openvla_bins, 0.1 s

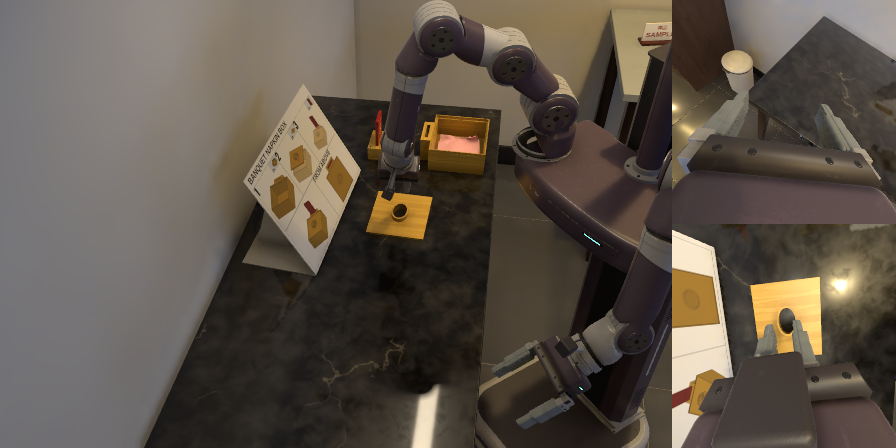R 159 -96 1752, 10 38 92, 99 8 -14, 26. L 307 297 1219, -79 55 27, -25 -68 69, 94. Base. Camera 1226, -5 -74 -67

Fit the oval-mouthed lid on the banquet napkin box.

129 132 136 128 132 131 178 128 128 128 128 128 128 255 128 128 128
